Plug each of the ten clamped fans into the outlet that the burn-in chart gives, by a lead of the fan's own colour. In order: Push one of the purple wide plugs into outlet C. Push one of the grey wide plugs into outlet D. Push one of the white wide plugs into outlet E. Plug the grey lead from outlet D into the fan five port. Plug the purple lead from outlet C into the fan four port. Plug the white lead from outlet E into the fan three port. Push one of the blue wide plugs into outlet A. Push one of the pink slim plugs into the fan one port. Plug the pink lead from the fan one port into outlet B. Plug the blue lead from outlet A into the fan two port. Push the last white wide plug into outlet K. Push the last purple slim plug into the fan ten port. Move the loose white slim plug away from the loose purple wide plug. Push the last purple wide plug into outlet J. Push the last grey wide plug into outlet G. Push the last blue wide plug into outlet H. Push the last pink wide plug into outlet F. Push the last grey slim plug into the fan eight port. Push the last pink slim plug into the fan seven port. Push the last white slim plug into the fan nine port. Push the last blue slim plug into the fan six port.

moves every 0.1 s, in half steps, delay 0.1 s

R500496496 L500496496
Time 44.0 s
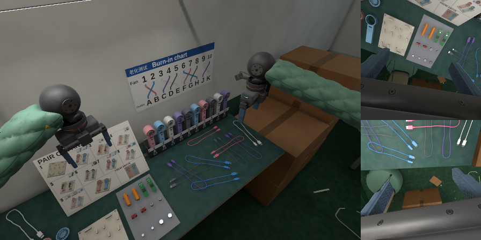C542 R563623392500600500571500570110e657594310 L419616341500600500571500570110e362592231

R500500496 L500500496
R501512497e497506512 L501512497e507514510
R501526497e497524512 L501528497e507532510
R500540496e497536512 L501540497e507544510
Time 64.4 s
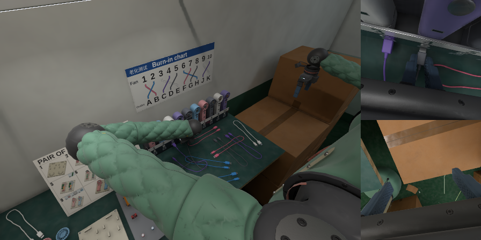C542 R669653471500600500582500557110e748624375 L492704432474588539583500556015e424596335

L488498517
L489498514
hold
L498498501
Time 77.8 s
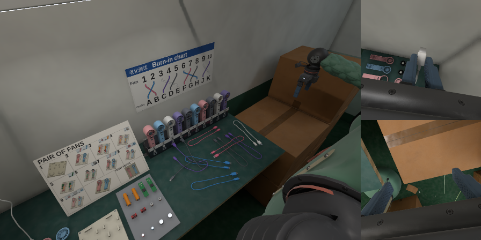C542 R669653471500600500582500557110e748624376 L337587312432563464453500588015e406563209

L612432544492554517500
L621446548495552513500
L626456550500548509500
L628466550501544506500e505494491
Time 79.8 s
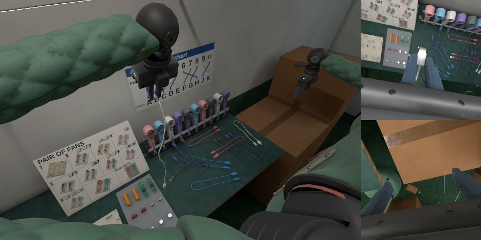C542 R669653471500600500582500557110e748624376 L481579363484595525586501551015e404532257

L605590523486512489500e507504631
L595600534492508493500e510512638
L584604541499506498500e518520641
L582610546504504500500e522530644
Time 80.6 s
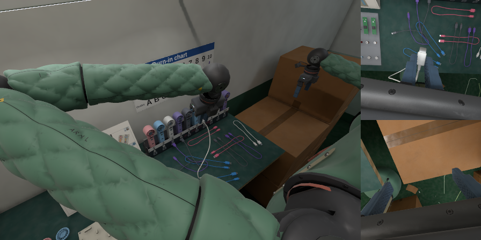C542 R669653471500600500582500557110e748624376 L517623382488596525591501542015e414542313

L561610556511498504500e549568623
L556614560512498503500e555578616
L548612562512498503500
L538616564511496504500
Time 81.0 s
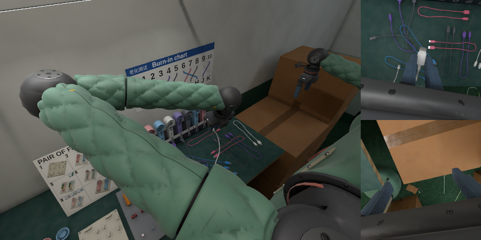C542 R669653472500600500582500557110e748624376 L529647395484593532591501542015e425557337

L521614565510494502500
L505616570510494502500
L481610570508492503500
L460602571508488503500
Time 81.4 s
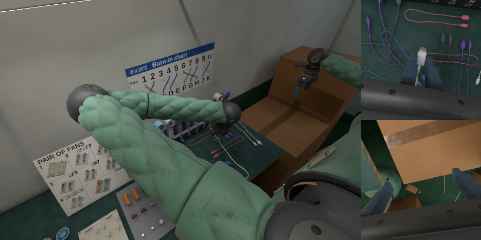C542 R669653471500600500582500557110e748624376 L531671410480591537589501546015e432574347

L447592568507486501500
L439584563505488502500e510552507
L438578561505490502500e510542507
L442570557505490502500e512544508
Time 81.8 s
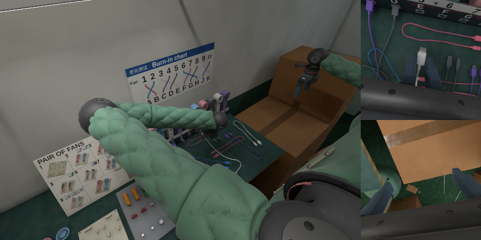C542 R669653471500600500582500557110e748624375 L519690425476589539585500553015e433585348

L451560551503492501500
L456554548
L464542541502496499500
L472534530
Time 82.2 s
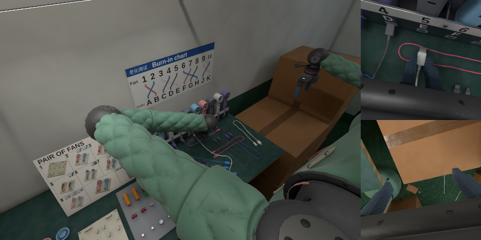C542 R669653472500600500582500557110e748624375 L510702436474588539583500556015e434592349

L484520518
hold
hold
hold
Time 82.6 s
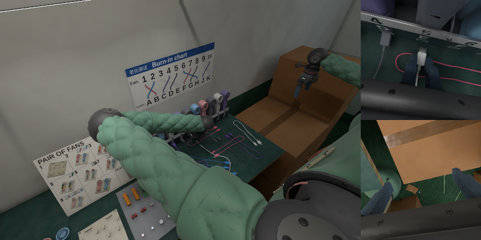C542 R669653471500600500582500557110e748624375 L508704438474588539583500556015e435594349

hold
L499498498
hold
L498498496
hold
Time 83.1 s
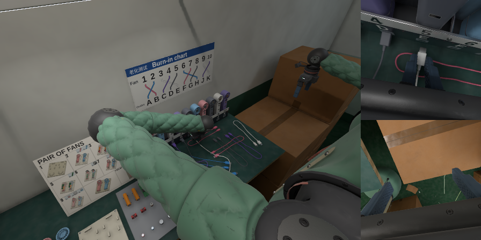C542 R669653471500600500582500557110e748624375 L508705438474588539583500556015e435594349

hold
hold
L492498501
L486498504
L487496506
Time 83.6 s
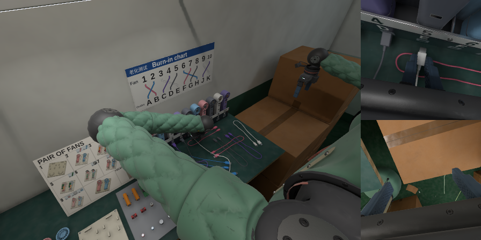C542 R669653471500600500582500557110e748624375 L507705439474588539583500556015e435593348

L492496506
L493496508
L491498509
L488498512
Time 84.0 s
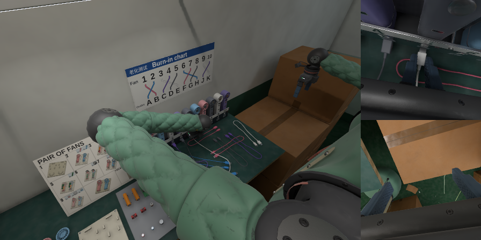C542 R669653471500600500582500557110e748624375 L505705441474588539582500557015e435593349

L486498517
L487498515
hold
L496498502
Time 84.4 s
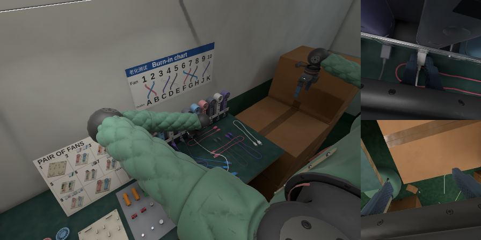C542 R669653471500600500582500557110e748624376 L504705442474589538583500556015e435593349

L500498496
hold
hold
hold
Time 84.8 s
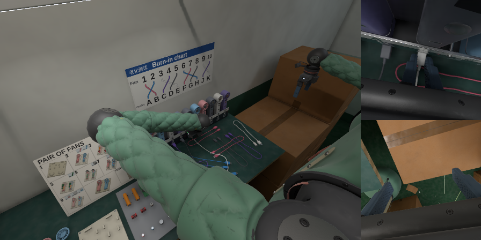C542 R669653472500600500582500557110e748624376 L504705442474588539583500556015e435593349

L500498496500500500510
hold
hold
hold
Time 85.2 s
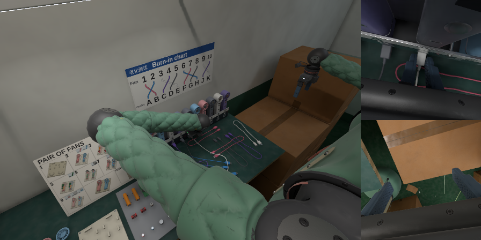C542 R669653471500600500582500557110e748624375 L504705442474588539583500556025e435593349

L502486495
L508466488
L503454468500490500500
L491454442500470500500
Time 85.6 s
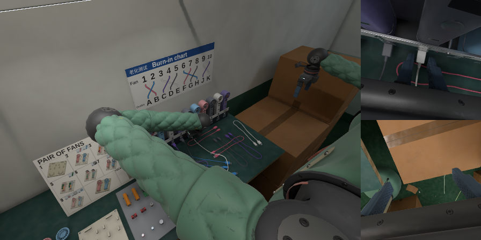C542 R669653472500600500582500557110e748624375 L505700440473588539582500557025e433590347

L478464427500452500500
L470478419500442500500
L465490417498440501500
L463494418498438501500
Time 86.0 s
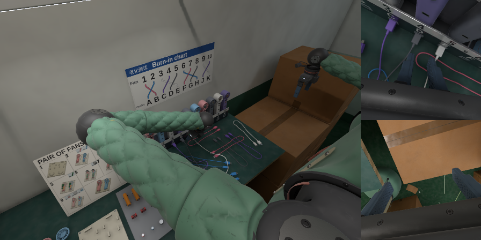C542 R669653471500600500582500557110e748624375 L500694425462588527557499582025e428592341

L464496420500436500500e484524474
L464498420500436500500
L465498419498438501497
L465500417498438501500
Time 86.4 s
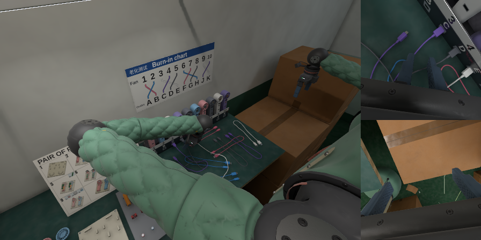C542 R669653471500600500582500557110e748624375 L492694408454588507514500599025e423597333

L465500417500436500500
L467502418500438500500
L468502420498438501500
L469504422498438501500
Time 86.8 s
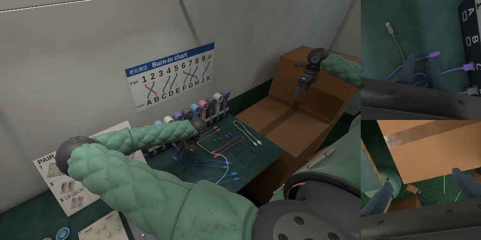C542 R669653471500600500582500557110e748624375 L484694391456589485468500595022e416603321

L470504424500440500500
L471508426500444500500
L477516440498454501500
L488528464498472501500
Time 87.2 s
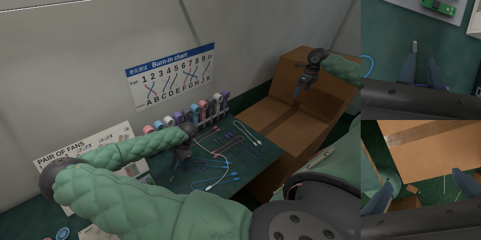C542 R669653471500600500582500557110e748624375 L478696375466588468431500572022e411609307

L495526485500488500500
L498512495
hold
hold
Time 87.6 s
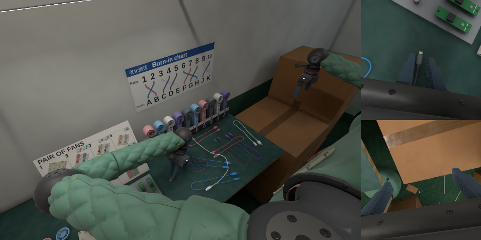C542 R669653472500600500582500557110e748624376 L477701372469588464425500566022e411611305

hold
hold
L499516498500498500500
L500532500
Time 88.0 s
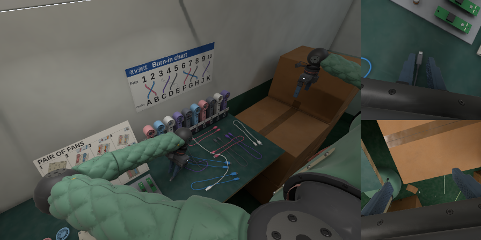C542 R669653471500600500582500557110e748624376 L476702372470588464424500565022e411612305

L499538498
L499534498
L499522498
L499508498501500502478
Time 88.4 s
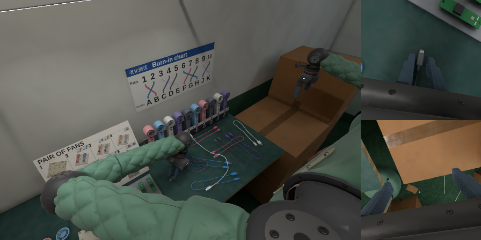C542 R669653472500600500582500557110e748624376 L476709373470588464424500565022e413615306

hold
hold
hold
L501494497e501496508
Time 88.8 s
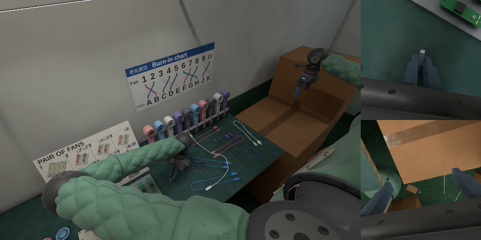C542 R669653471500600500582500557110e748624375 L476710373469588464424500565011e413616306

L501474497e496484506
L501454502502502499500e495474509
L510440522500520500500e502468530
L524440544500542500500e515466557
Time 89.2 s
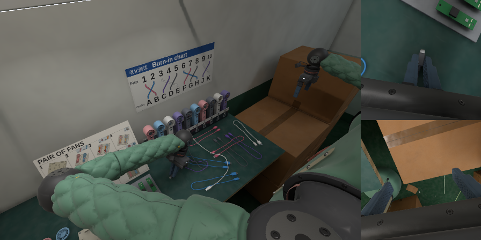C542 R669653471500600500582500557110e748624375 L477702374467588466428500569011e412610308

L534450561500558500500e526464576
L537464567500562500500
L540470568500562500500
L539474566500562500500
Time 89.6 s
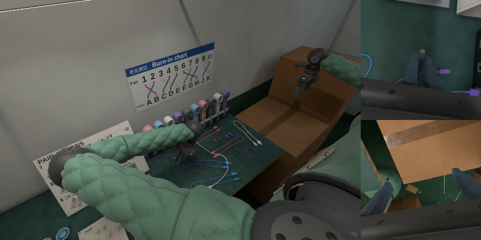C542 R669653472500600500582500557110e748624376 L485693389456588483465500594011e417602323

L540476568500564500500
L540478568502564499500
L540476570502564499500
L542478569500564500500
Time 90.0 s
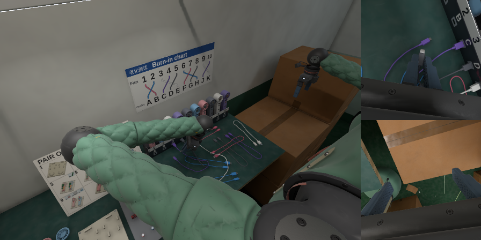C542 R669653471500600500582500557110e748624376 L494689404453588506513500599011e423594334

L543480571500562500500
L544480572502564499500
L541480571501564497500
L538480573499562498500
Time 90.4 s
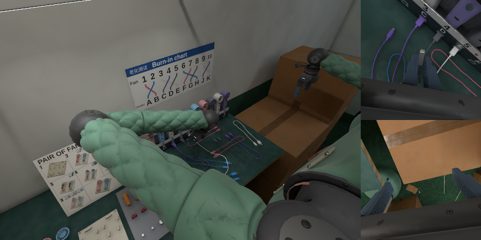C542 R669653472500600500582500557110e748624376 L504685420461588526557500582011e428587342

L533480577502560499500
L525486574502552499500
L501496561502530499500
L481502546500512500500
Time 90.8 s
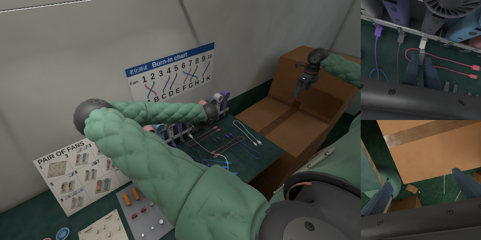C542 R669653471500600500582500557110e748624376 L509683436473588539582501557011e431582346

L481504522
hold
hold
hold
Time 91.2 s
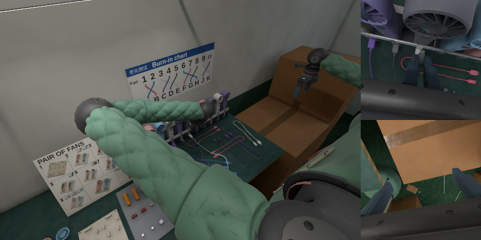C542 R669653471500600500582500557110e748624375 L506684439473588539583501556011e431582346

L501496497
hold
hold
hold
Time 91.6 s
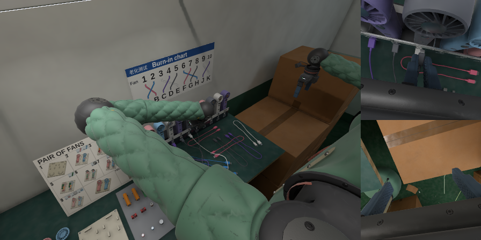C542 R669653471500600500582500557110e748624375 L507684439473588539583501556011e431582346

hold
L494496501
L487496506
L487498506
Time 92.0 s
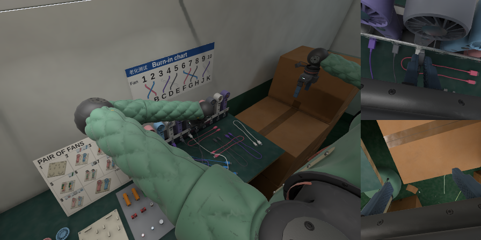C542 R669653471500600500582500557110e748624375 L505684440473588539583501556011e431582346

L490498507
L493498508
L493496508
L491496509
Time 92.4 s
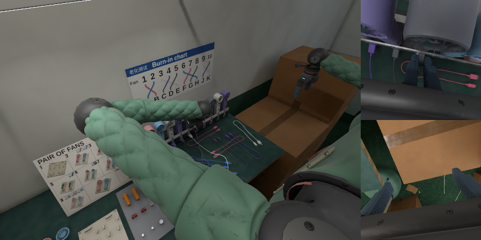C542 R669653471500600500582500557110e748624375 L504684442473588538583501556011e431582346

L489496514501500502500
L489496514
L492498510
L498498501
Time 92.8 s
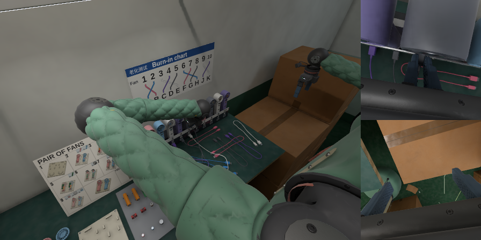C542 R669653471500600500582500557110e748624376 L503684443473589537583501556011e431581347

L500498496e505498506
L502496495
hold
L502496495
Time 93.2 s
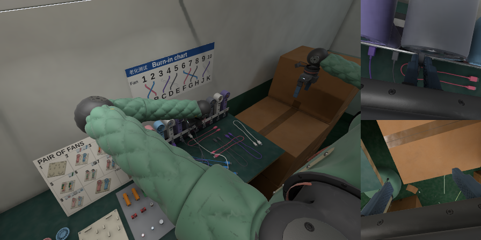C542 R669653472500600500582500557110e748625376 L503684443472588539583501556011e431580347

hold
L502496495500500500510
hold
hold
hold
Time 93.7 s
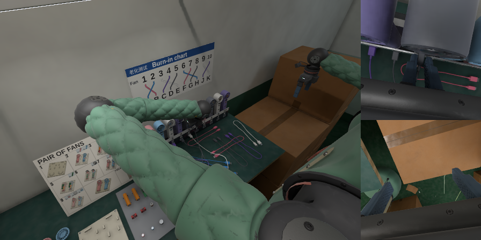C542 R669653471500600500582500557110e748625375 L503684443472588539583501556021e431580347

L500494496
L506480489
L508466474
L494470448499498498500
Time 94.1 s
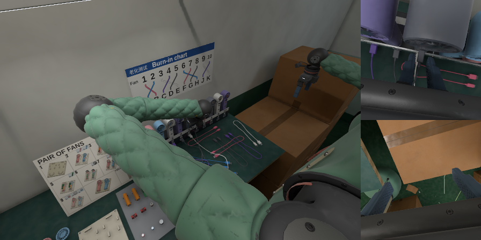C542 R669653472500600500582500557110e748625376 L504680441472588539583501556021e431578346

L472488423499494498500
L451514410500492500500
L438534407500490500500
L434546409500490500500
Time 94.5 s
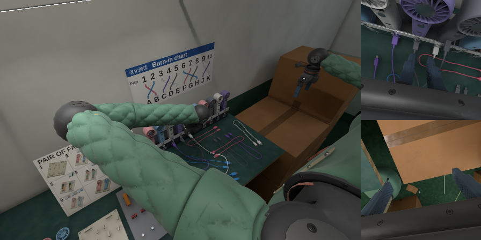C542 R669653471500600500582500557110e748625376 L495682423471588537579501561021e420579333

L436552413500490500500
L439554418502490499500e464528435
L444556425502492499500
L464550450500494500500
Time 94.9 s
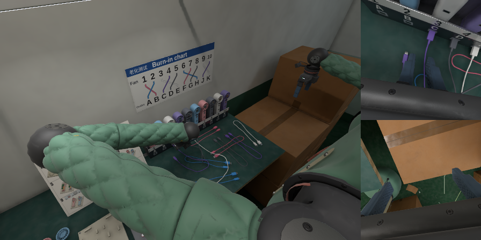C542 R669653471500600500582500557110e748624375 L482694406469588536575500566021e412585318

L483542477
L496526491
hold
hold
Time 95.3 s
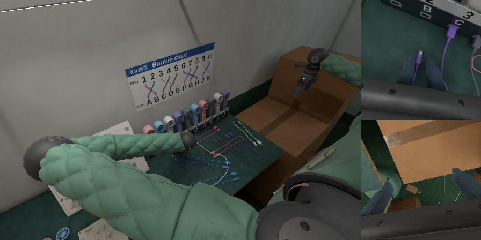C542 R669653472500600500582500557110e748624376 L480701403468588535574500567021e411589316

hold
hold
hold
L499514498500504500500
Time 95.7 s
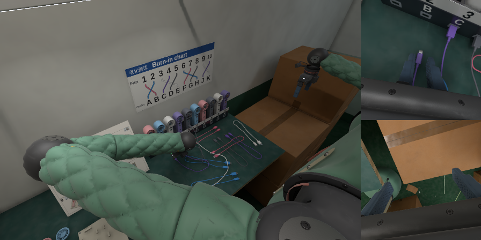C542 R669653471500600500582500557110e748624376 L480700403468588535574500567021e411589316

L499532498501506497500
L498538496501504497500
L498532496
L501520497
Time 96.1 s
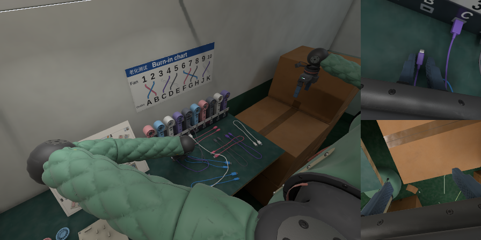C542 R669653471500600500582500557110e748624376 L479708403470588536576499565021e412594316

L501508497500502500500
hold
hold
L499498498500500500479
hold
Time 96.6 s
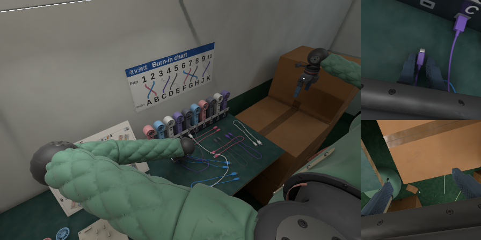C542 R669653471500600500582500557110e748624375 L480709403471589536577499564021e412594316

hold
hold
hold
hold
L499494498
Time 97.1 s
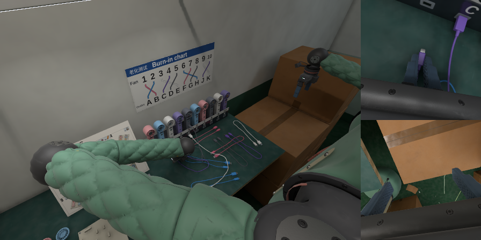C542 R669653471500600500582500557110e748624376 L480709403470589536577500564011e412594316

L499478498
L502460499
L511440506e502464514
L522426519500502500500e507456525
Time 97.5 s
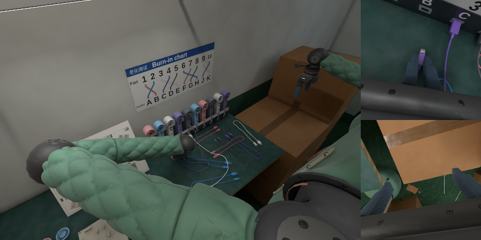C542 R669653471500600500582500557110e748624375 L480702404471588536577499564011e411590316

L539428537500506500500e517460543
L554436552501508502500e531468563
L559444561501510502500
L556450565500510500500
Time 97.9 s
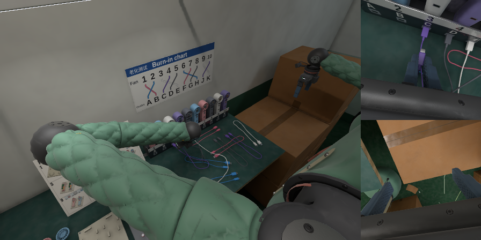C542 R669653472500600500582500557110e748624376 L491688415472588538580500560011e416582326

L536462565500508500500
L516476563500506500500
L495490551
L483500534
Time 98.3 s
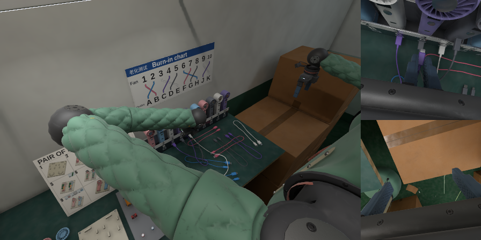C542 R669653472500600500582500557110e748624376 L495683428473588538583500556011e422579335

L485502516
hold
hold
L501496497
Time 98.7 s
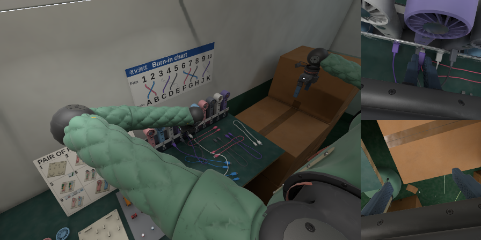C542 R669653471500600500582500557110e748624375 L494684431474588539583500556011e422579335

L499496498
L494496501497500503500
L489496500496500506500
L489496505
